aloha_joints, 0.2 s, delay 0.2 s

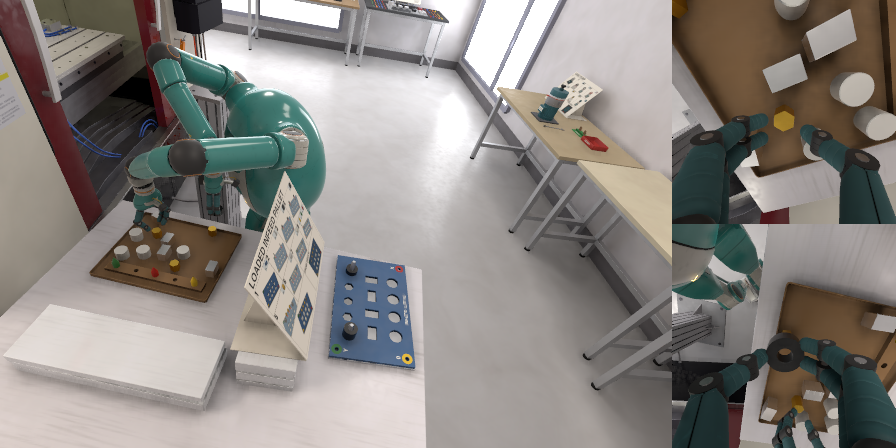R joints 138 12 -105 108 117 -49 45, 250 117 133, 0 0 -100, 48 88 0, 33, tips 0 -25 145, 12 25 146, -12 24 146. L joints 112 37 -110 96 -75 56 96, 445 40 66, -1 -1 -100, 93 38 -1, 35, tips 0 27 146, 12 -25 146, -12 -25 147. Torso joints 471. Base. Camera 535 1058 969, -50 -55 -67, -82 56 15
[1.957, 0.638, -1.917, 1.675, -1.310, 0.981, 1.680, 0.28, 0.000, 0.027, 0.146, 0.012, -0.025, 0.146, -0.012, -0.025, 0.147, 2.400, 0.218, -1.826, 1.888, 2.048, -0.853, 0.793, 0.26, 0.000, -0.025, 0.145, 0.012, 0.025, 0.146, -0.012, 0.024, 0.146, 0.471, 0.000, 0.000, 0.000]

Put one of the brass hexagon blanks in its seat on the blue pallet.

[1.931, 0.612, -1.935, 1.659, -1.344, 0.955, 1.698, 0.21, 0.000, 0.021, 0.146, 0.012, -0.020, 0.146, -0.012, -0.020, 0.147, 2.400, 0.217, -1.825, 1.887, 2.049, -0.854, 0.791, 0.14, 0.000, -0.009, 0.140, 0.012, 0.012, 0.143, -0.012, 0.011, 0.142, 0.471, 0.000, 0.000, 0.000]
